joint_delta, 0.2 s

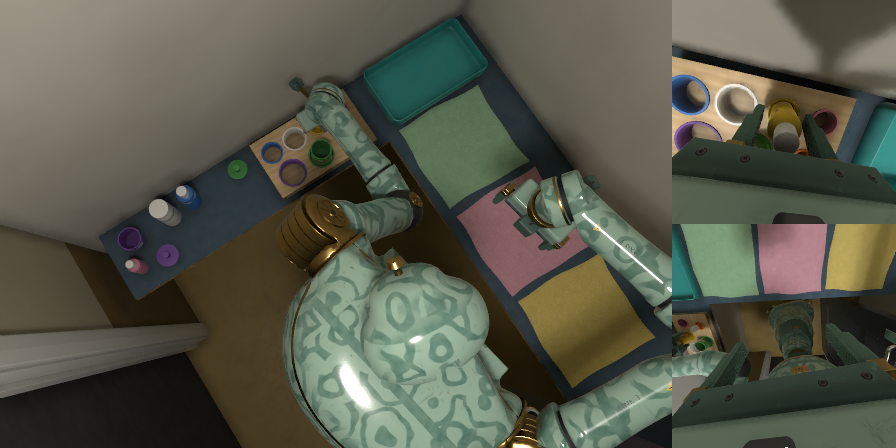R joints 119 12 -100 106 -95 95 -119, 348 5 412, 0 0 -100, 0 -100 0, 110. L joints 39 -17 83 106 114 97 146, 276 511 71, 4 21 -98, 98 -18 0, 54. Torso joints 447. Base. Camera -31 123 1472, 11 11 -99, 73 -68 1

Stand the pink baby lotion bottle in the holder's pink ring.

hold
